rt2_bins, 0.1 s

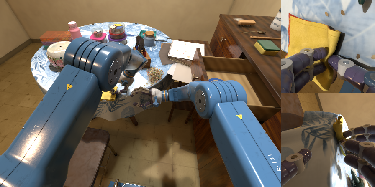R 600 114 769, -9 97 -21, 25 23 94, 45, tips 0 -32 145, 12 31 146, -12 31 146. L 620 225 783, -11 52 -85, 18 -83 -53, 1, tips 0 9 143, 12 -9 146, -12 -9 145. Head 9 47. Camera 154 12 1320, 66 10 -74, 15 -99 0

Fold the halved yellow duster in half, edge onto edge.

0 128 128 128 128 128 128 163 128 128 128 128 128 128 128 128 128 128 128 129 128 128 128 215 128 129 128 128 126 128 128 127 128 128 128
